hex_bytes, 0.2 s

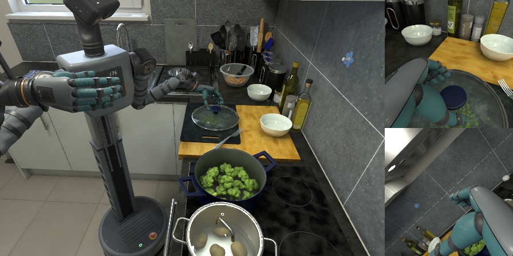R -212 228 513, 69 12 72, 73 -10 -68, 96, tips 15 -12 123, 21 106 124, 4 106 125, -13 107 122, -28 104 102. L 120 624 1072, 41 78 -47, -81 8 -58, 76, tips 15 -1 125, 21 -92 126, 4 -91 125, -13 -91 121, -27 -93 108. Camera 722, 0 59 81, 100 0 0

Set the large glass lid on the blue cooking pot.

8047F98038008008000008008008008008008008008008008008008008008008007AE8098AC8077F78083F08007F5801800800800800800800800800800800800800
